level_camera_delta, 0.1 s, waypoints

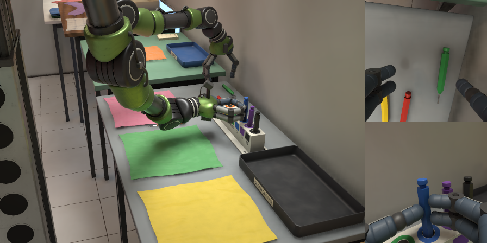R 186 530 1109, 99 0 -17, -17 0 -99, 6, tips 0 -12 129, 12 11 131, -12 11 131. L 141 569 1482, 0 100 -1, 95 0 32, 80, tips 0 49 145, 12 -48 147, -12 -48 146. Base. Camera 634, 0 46 89, 100 0 0

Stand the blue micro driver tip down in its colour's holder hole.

R500508500501500500494t500503498i500495497m500496498 L500500501500500500499t500500500i500500500m500500500 B500500500
